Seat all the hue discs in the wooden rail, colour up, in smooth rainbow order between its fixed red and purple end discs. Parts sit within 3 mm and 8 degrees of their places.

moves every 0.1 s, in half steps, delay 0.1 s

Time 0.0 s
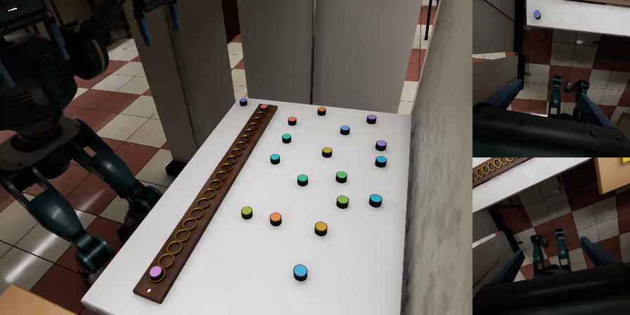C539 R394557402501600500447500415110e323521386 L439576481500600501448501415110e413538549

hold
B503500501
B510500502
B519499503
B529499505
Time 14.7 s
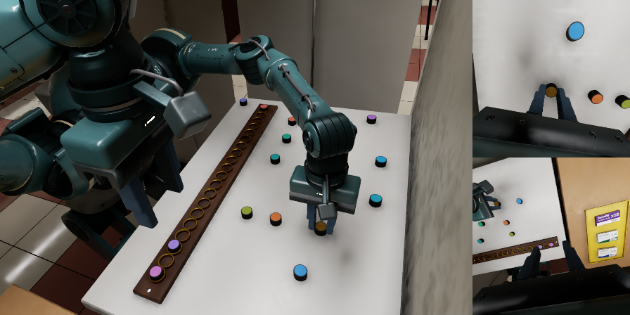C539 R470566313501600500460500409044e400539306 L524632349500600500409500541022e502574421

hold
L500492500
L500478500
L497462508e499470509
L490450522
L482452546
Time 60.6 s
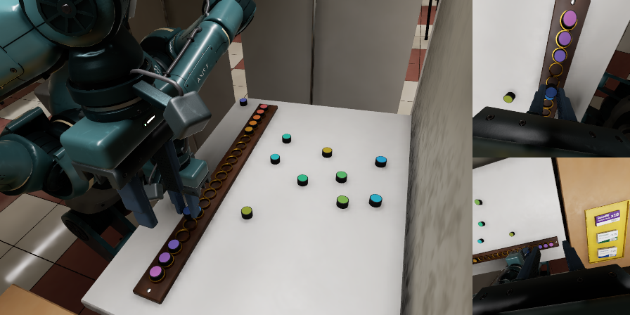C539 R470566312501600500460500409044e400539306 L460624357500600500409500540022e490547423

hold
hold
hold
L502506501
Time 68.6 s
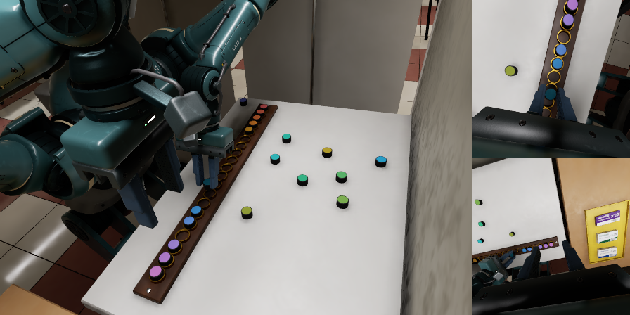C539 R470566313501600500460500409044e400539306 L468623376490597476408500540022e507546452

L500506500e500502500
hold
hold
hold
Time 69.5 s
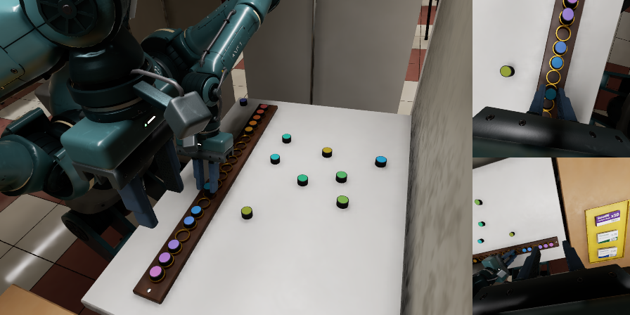C539 R470566313501600500460500409044e400540306 L468627377490597476408500540022e508547451

L500512500
hold
hold
hold
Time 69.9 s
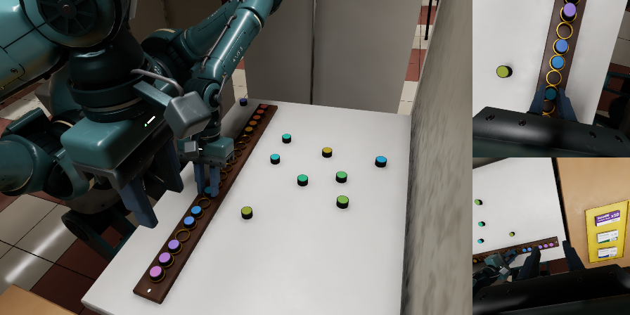C539 R470566312501600500460500409044e400540306 L468629377490597477409500540022e508548451

L500500500500500500510
hold
hold
hold
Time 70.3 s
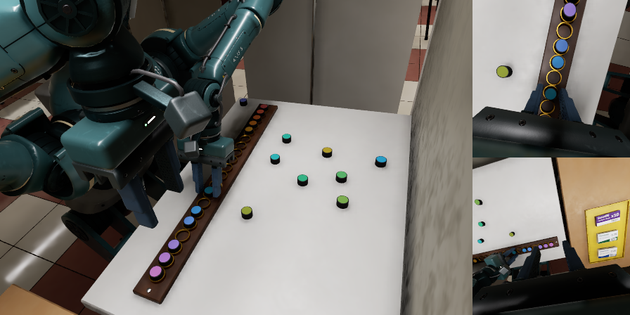C539 R470566312501600500460500409044e400540306 L468629377490597477409500540032e508548451

L502494501500500500512
L504482500
L519474503504500498500
L543474507507500497500
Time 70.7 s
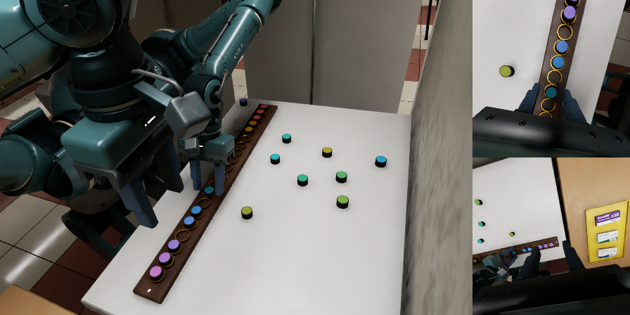C539 R470566313501600500460500409044e400540306 L470626377490597477409500540044e508547452

L570480509509500497500e510504525
L590488512512500496500e513508528
L601496513510500495500e515514524
L605500515510500495500e514518519
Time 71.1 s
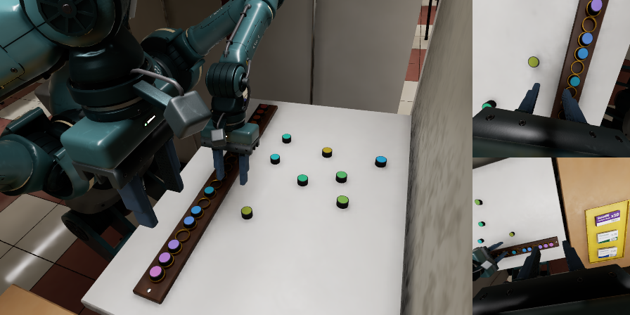C539 R470566312501600500460500409044e400539306 L488623379493599485409500540044e511549458

L606500516513500494500e511518512
L605500515513500494500e510518507
L598504513510500495500e507514500
L588510511510500495500
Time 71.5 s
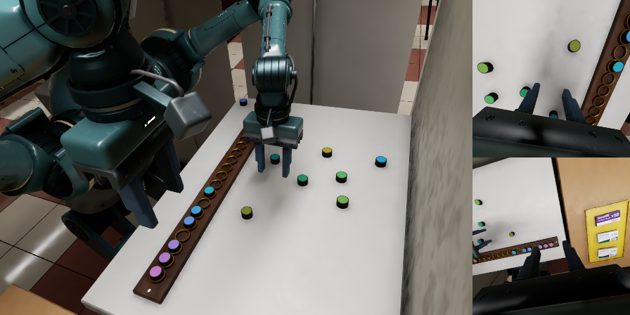C539 R470566312501600500460500409044e400539306 L510623382496600493409499541044e513553460

L568516508510500495500
L544526505509500494500
L524526504506500494500
L509518501
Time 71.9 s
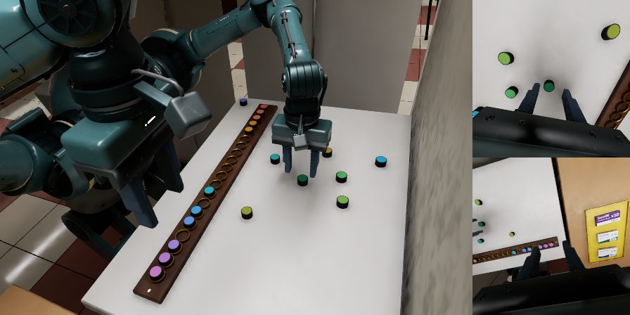C539 R470566312501600500460500409044e400539306 L521628384500600500409500541044e514557457

L501508498
hold
hold
L500510500500500500496
L500518500500500500488
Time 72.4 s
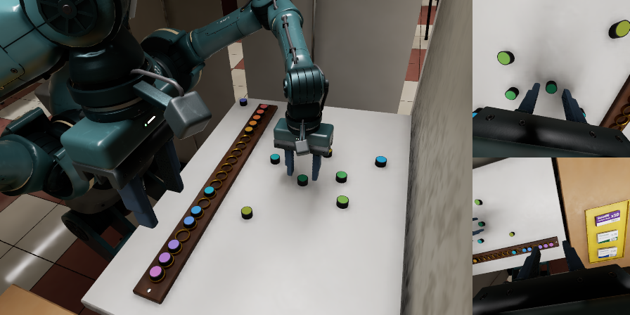C539 R470566312501600500460500409044e400539306 L521629384500600500409500541044e515558457

L500520500
L500512500
L500506500
hold
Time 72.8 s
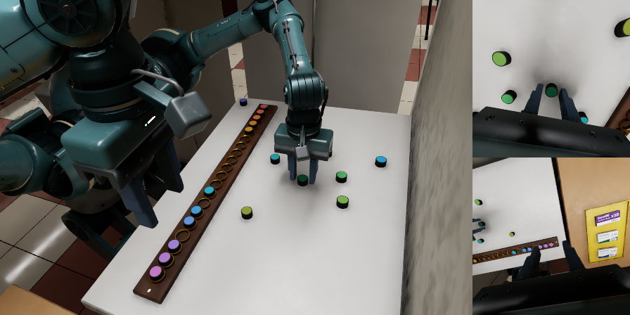C539 R470566312501600500460500409044e400539306 L521632384500600500409500541032e515559456

L500502500500500500483
hold
hold
hold
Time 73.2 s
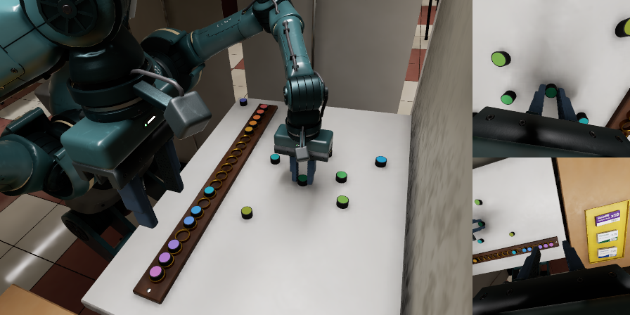C539 R470566313501600500460500409044e400539306 L521632384500600500409500541022e515559456

L500498500
L500488500
L499474502e493482503
L488458504
L473450509
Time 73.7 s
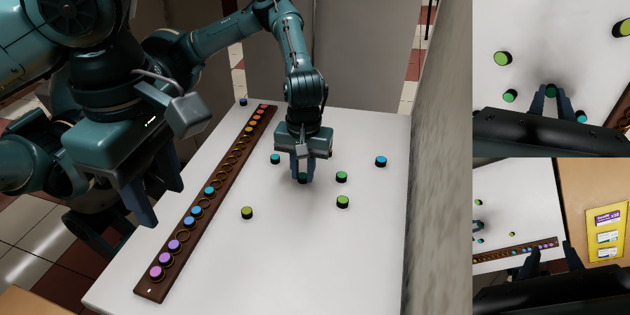C539 R470566312501600500460500409044e400539306 L521629384500600500409500541022e514556457

L448456519
L422470526e485464526
L409484530e483466522
L407494530e486472517
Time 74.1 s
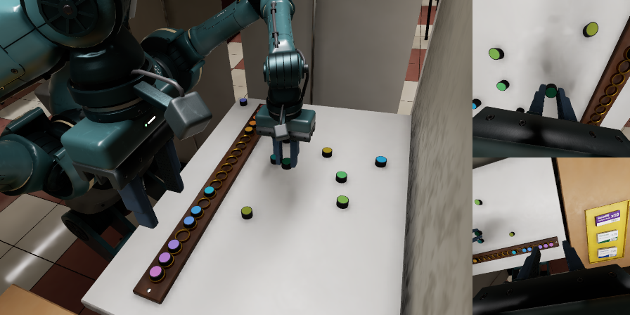C539 R470566313501600500460500409044e400540306 L508620388501600500409501541022e511549462

L407500530e487476513
L408502531e486476507
L415504528e484478502
L427508524
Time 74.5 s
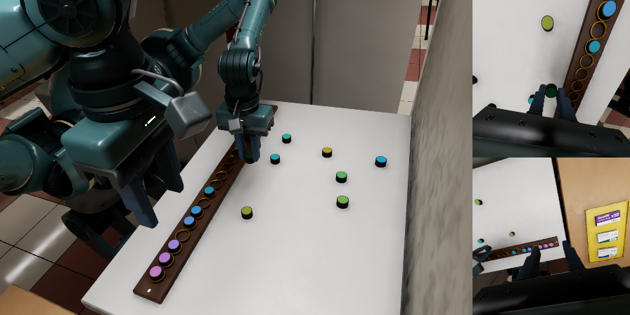C539 R470566312501600500460500409044e400539306 L488620395501600500409501540022e508543464

L446516517
L465520511
L483516504
L494512501
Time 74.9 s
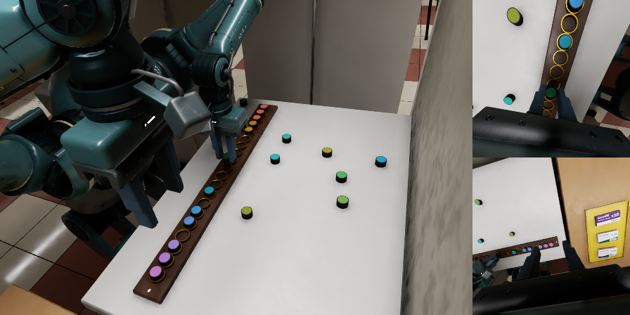C539 R470566312501600500460500409044e400539306 L477624398500600500409500540022e507543462

L500506500
hold
hold
L502506501
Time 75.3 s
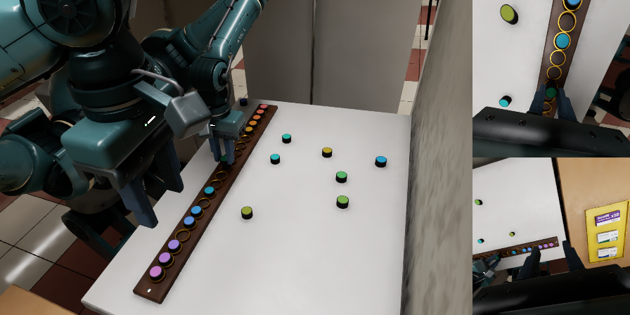C539 R470566312501600500460500409044e400539306 L477625398500600500409500541022e507543462

L502512501
L500516500
L500518500
L500516500
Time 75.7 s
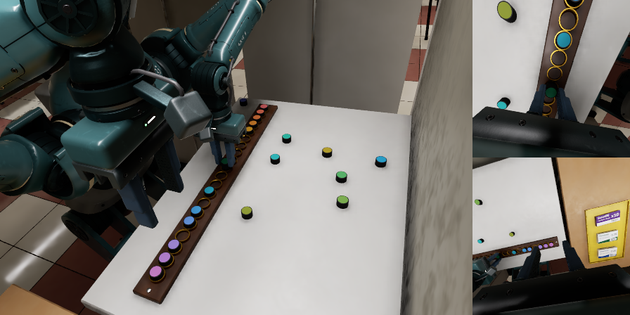C539 R470566312501600500460500409044e400539306 L477628398500600500409500541022e508544461

L500512500
hold
hold
L500500500500500500510
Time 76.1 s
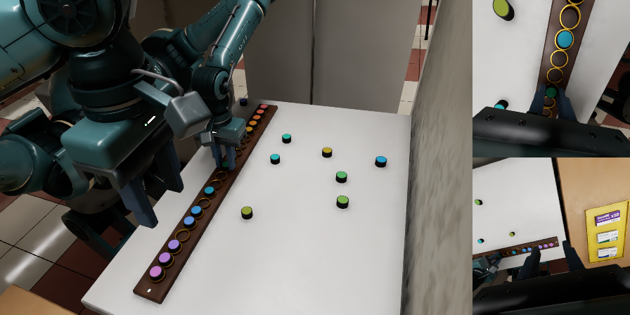C539 R470566313501600500460500409044e400539306 L477629398500600500409500541022e508545460

hold
hold
hold
L501498498500500500512
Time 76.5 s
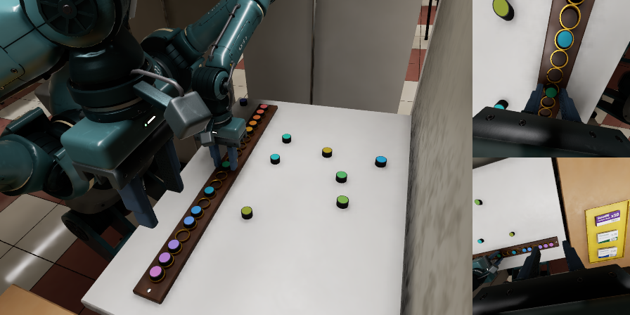C539 R470566312501600500460500409044e400539306 L477629398500600500409500541032e508545460

L503488499e495490504
L508476503
L528472504
L553474506
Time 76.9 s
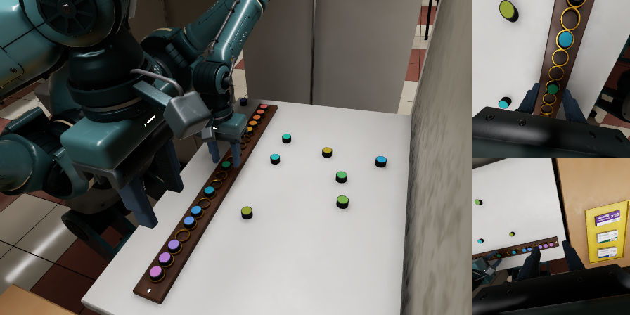C539 R470566312501600500460500409044e400539306 L480625399500600500409500541044e508543463

L577482509
L592492512e513520542
L600498515e511520538
L601500513e512522534
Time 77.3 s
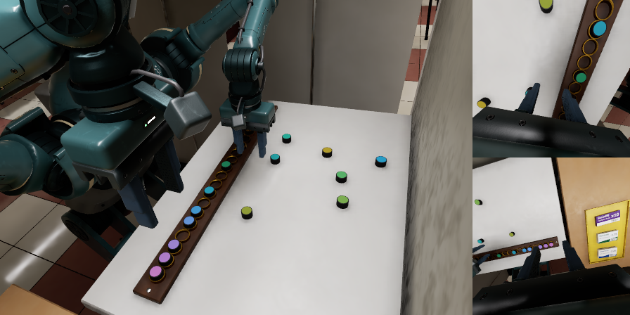C539 R470566312501600500460500409044e400540306 L499623401499600500409499541044e511548473

L603500514e513524525
L601500513e511524519
L601500513e510522514
L599502512e510522507
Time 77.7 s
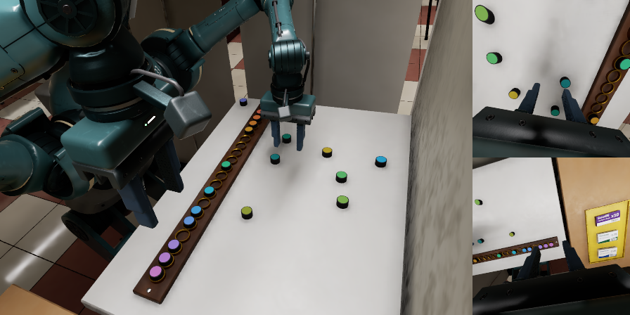C539 R470566312501600500460500409044e400540306 L521623404499600500409499541044e514553477

L591506511e512522500
L577514509e511522498
L555522507e508516495
L531526503
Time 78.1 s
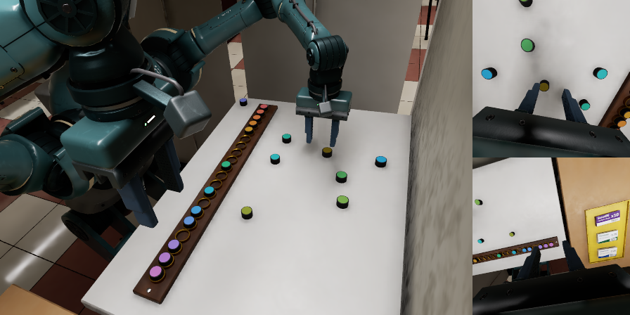C539 R470566313501600500460500409044e400539306 L538626406499600500409499541044e516558476

L514520500
L504512500
L500506500
hold
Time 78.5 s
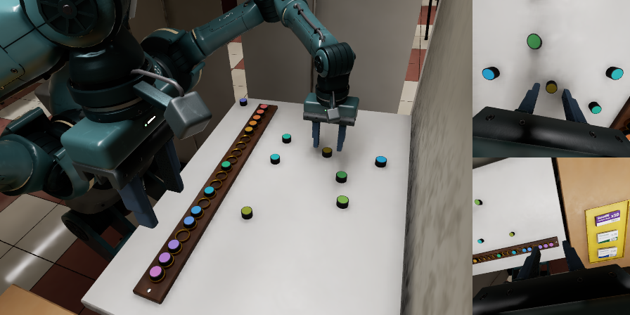C539 R470566312501600500460500409044e400539306 L539629406500600500409500541044e517559476

hold
hold
L500508500500500500496
L500518500500500500488
L500520500
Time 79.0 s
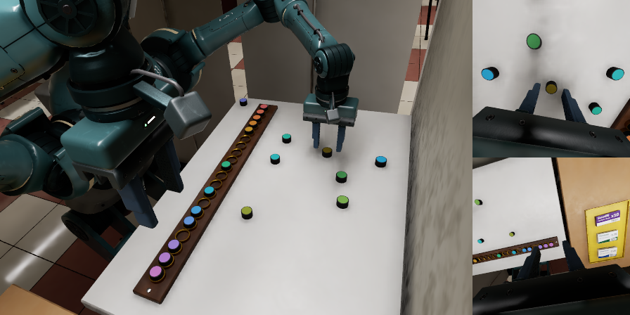C539 R470566312501600500460500409044e400539306 L539630406500600500409500541036e517560476

L500514500
hold
hold
L500500500500500500483
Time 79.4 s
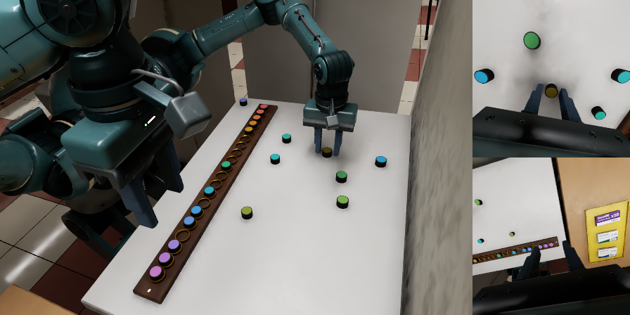C539 R470566312501600500460500409044e400539306 L539632406500600500409500541032e517561476

hold
hold
hold
L500496500
L500484500
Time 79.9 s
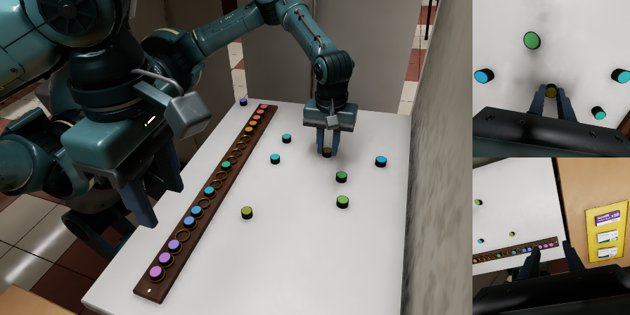C539 R470566312501600500460500409044e400539306 L539632406500600500409500541022e517561476

L497470501
L484456506
L465450513
L436458525e480466539
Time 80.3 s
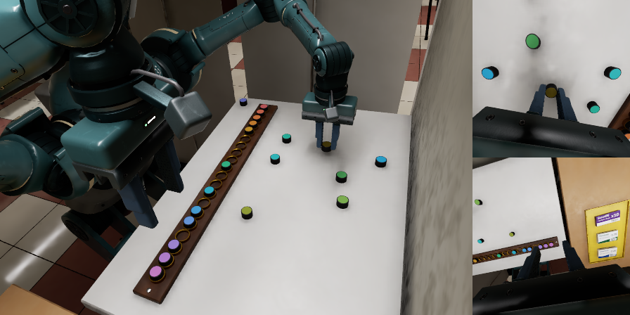C539 R470566312501600500460500409044e400539306 L537625407500600500409500541022e516557479

L410472537e476466549
L397488541e478476552
L395496542e480484549
L395502542e480486542
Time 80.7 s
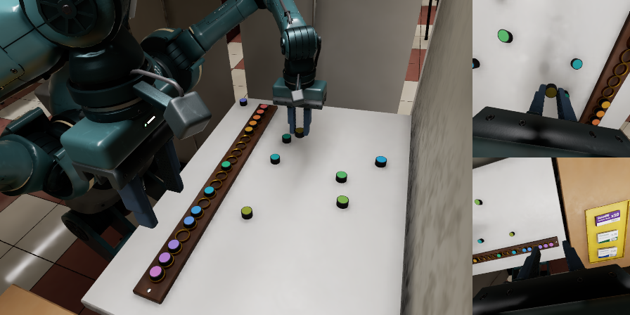C539 R470566313501600500460500409044e400539306 L518620414501600500409501541022e511551490

L396502540e480486535
L402504537e483488527
L417508532e487490520
L440516523
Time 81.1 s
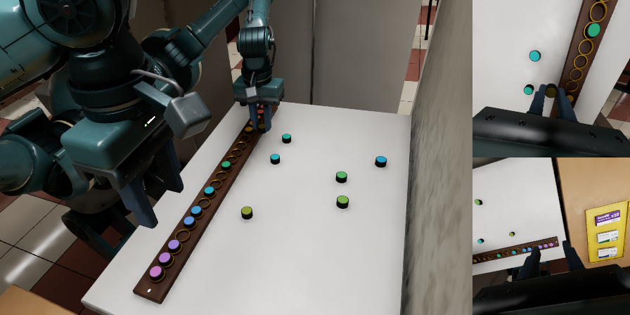C539 R470566312501600500460500409044e400539306 L497620423500600500409500541022e507548496

L460522514
L480518506
L494512501500500500500
hold
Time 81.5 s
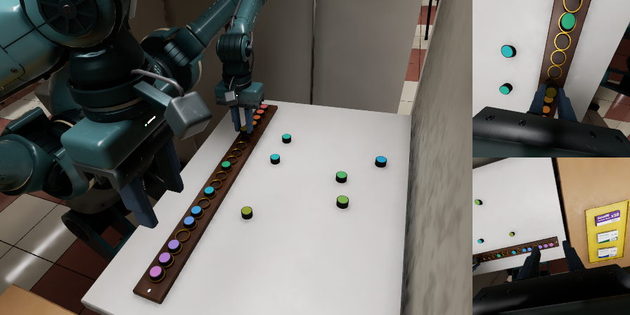C539 R470566312501600500460500409044e400539306 L489624426500600500409500540022e507549496

hold
L500500500
hold
L500502500
L499506502
L499512502
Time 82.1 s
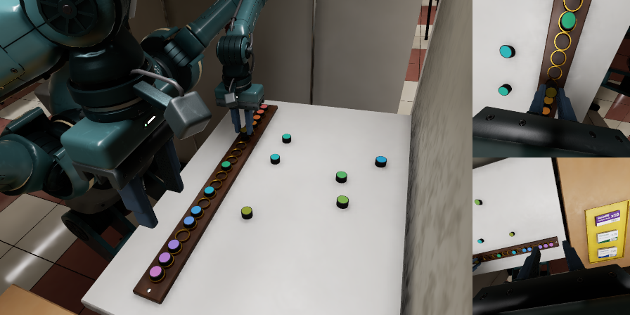C539 R470566312501600500460500409044e400539306 L489625426500600500409500541022e507549496

L500516500
L500518500
L500516500
L500512500
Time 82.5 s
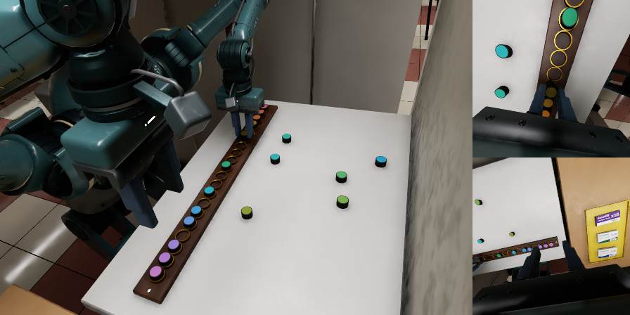C539 R470566312501600500460500409044e400539306 L489628426500600500409500541022e509550495

hold
hold
L500500500500500500510
hold
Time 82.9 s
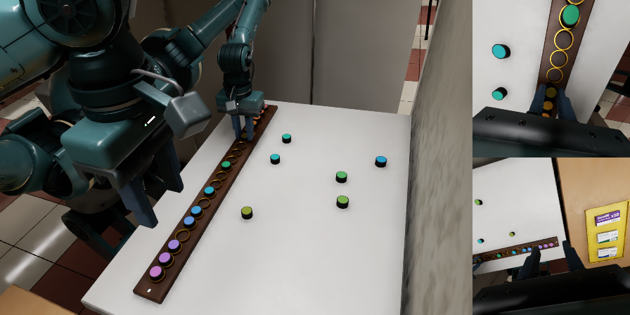C539 R470566312501600500460500409044e400539306 L489629426500600500409500541023e509551495

hold
hold
L500498500500500500512
L502490501500502500500
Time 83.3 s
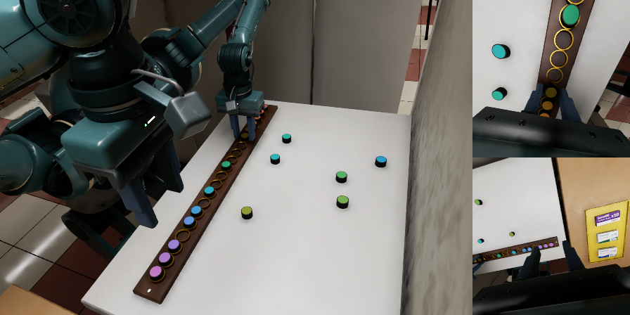C539 R470566312501600500460500409044e400539306 L489629426500600500409500541037e509551495

L502478504499506502500
L510470518496514502500
L519468536494520506500e477518569
L524478558493526507500
